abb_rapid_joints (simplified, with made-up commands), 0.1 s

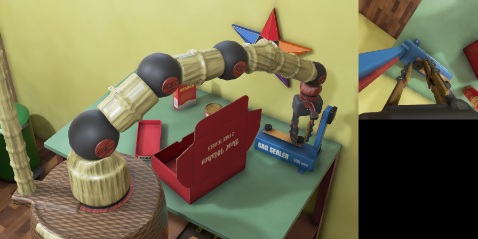R joints 42 62 27 34 1 57 -63, 621 -530 114, 0 2 -100, -35 94 2, 35. Torso joints 456. Base. Camera -898 -463 1425, 74 19 -64, 24 -97 -1
MoveAbsJ [42.3,61.6,27.5,34.0,1.0,57.3,-63.4], v10, fine, tool0;
g_MoveTo 35.1;
Set_torso [456.4];
Set_base [0.0,0.0,0.0];

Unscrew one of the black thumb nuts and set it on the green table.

MoveAbsJ [42.2,62.5,26.5,33.8,0.9,57.8,-35.8], v40, fine, tool0;
g_MoveTo 41.1;
Set_base [0.0,-0.1,0.0];
